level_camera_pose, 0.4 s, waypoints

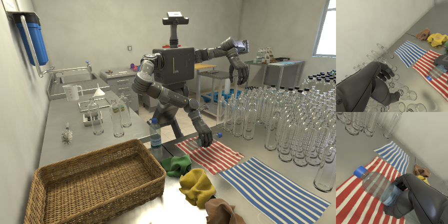R 187 553 874, 2 100 -3, 52 -3 -85, 45, tips 15 13 124, 21 73 126, 4 72 126, -12 74 121, -27 75 109. L 376 243 1011, 0 100 0, -38 0 93, 46, tips 15 -17 124, 21 -77 125, 4 -77 125, -13 -77 122, -28 -79 109. Base. Camera 604, -2 38 93, 100 4 0
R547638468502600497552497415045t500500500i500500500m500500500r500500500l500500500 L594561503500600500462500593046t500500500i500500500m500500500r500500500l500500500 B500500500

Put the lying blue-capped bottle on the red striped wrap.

R547640469501600497552497415030t499532493i500483496m501487495r500496499l500498500 L594560503500600500462500593046r500501500
